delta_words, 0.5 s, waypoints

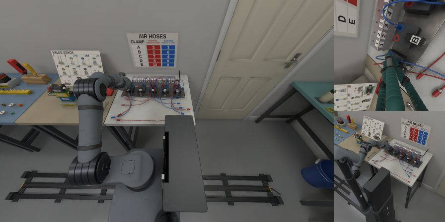R -309 604 754, -1 67 74, 86 38 -33, 22. Base. Head -89 52. Camera 1547, 0 79 62, 100 0 0

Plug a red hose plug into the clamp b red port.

R right 110 up 61 near 93 tipnear 20 ccw 19 tipright 20 B500500500 E501500
